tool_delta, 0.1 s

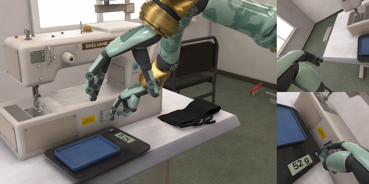R -21 363 778, 0 100 0, -88 0 47, 0, tips 28 65 79, 24 92 102, 4 34 54. L -23 176 487, 0 100 0, 100 0 3, 81, tips 13 10 103, 18 -89 104, 3 -89 105. Camera 420, 0 34 94, 100 0 0

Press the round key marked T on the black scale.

Rt500500500i500500500m500500500 L500500500500500500500
